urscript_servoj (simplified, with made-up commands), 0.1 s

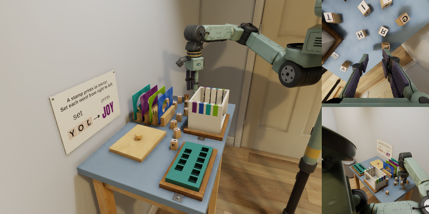R joints 36 107 -78 114 -69 94 18, 612 174 77, -1 0 -100, 89 -46 0, 34. Torso joints 553. Base. Camera 118 951 420, 60 -67 -44, -75 -66 -3
servoj([0.6333, 1.8761, -1.3532, 1.9928, -1.1979, 1.6382, 0.3122])
rq_move(184)
set_torso([0.553])
set_base([0.000, 0.000, 0.0000])

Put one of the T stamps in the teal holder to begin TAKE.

servoj([0.6117, 1.8682, -1.3765, 1.9147, -1.2247, 1.6469, 0.2392])
set_base([0.000, 0.000, -0.0002])
